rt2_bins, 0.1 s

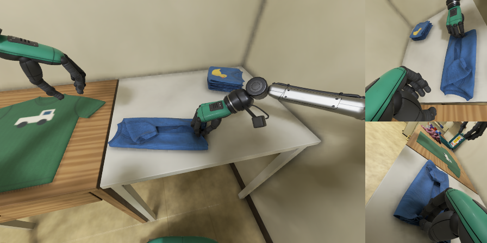R 486 -67 15, -1 16 -99, 2 99 16, 0, tips 16 44 122, 22 56 125, 4 53 123, -13 51 122, -28 53 109. L 488 297 191, 0 0 -100, -62 78 0, 29, tips 15 -25 124, 21 -69 126, 4 -69 126, -13 -70 121, -28 -71 110. Base. Head 0 34. Camera 185 0 405, 68 0 -74, 0 -100 0

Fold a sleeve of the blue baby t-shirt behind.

0 128 128 131 129 127 128 255 128 128 128 128 128 128 128 128 128 128 128 128 128 128 128 128 128 128 128 128 128 178 128 128 128 128 128 128 128 128 128 128 128 128 128 128 128 128 128 128 128 128
